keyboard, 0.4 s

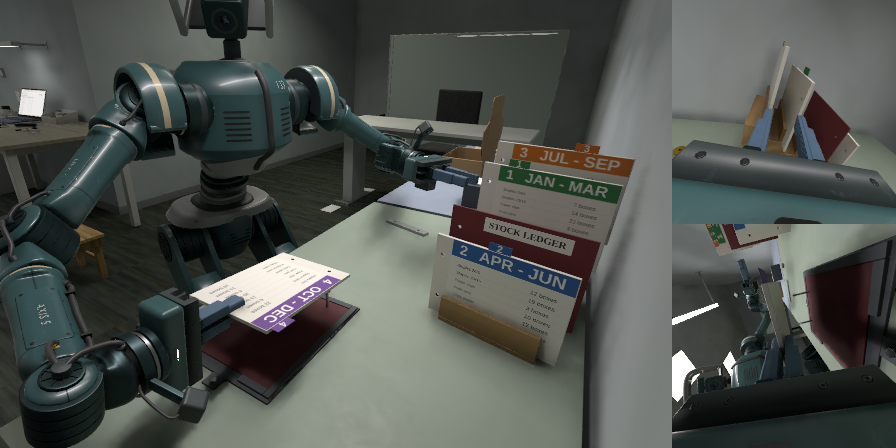R -137 310 429, 53 10 84, -5 100 -9, 5. L 269 209 730, 67 4 -74, -74 -7 -67, 31. Base. Camera 410, 1 39 92, 100 -1 0

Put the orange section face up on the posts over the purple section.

R> x5 L> d16 r8 w5 i1 q4 l4
